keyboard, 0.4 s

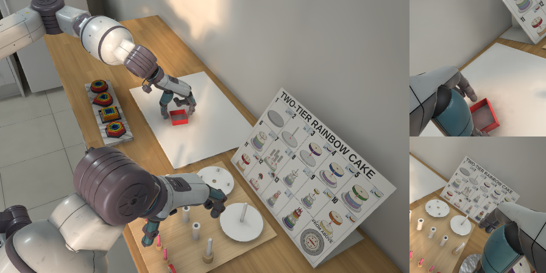R -14 585 352, 0 100 0, 84 0 54, 119, tips 21 -14 152, 30 130 154, 6 130 155. L -51 809 942, 2 100 0, -96 2 -29, 47, tips 21 -12 153, 21 -104 155, 8 -54 93. Base. Camera 1711, 4 70 71, 100 -6 0

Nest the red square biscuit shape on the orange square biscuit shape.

L> f4 x3 thumb 0 -4 0 index 0 3 0
